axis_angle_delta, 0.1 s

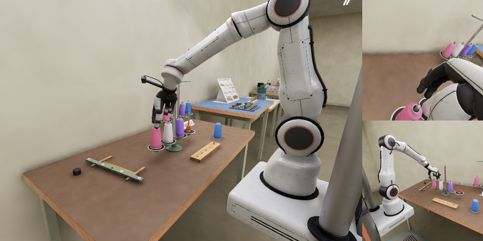R 653 48 202, 11 13 -99, 77 -64 0, 62, tips 22 25 177, 34 108 178, 9 108 178, -14 58 88, -31 56 79. Base. Camera -11 640 458, 62 -73 -27, -76 -65 3

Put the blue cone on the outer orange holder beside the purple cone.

position: -1.1 -1.4 1.8; rotation: -0.13 0.40 -0.91 0.3; gripper: 6.3; thumb: 0.0 0.0 -0.1; index: -0.1 0.0 0.0; middle: 0.0 0.1 0.0; ring: 0.0 0.1 0.4; little: 0.0 0.0 0.3
base: 0.0 0.0 0.0
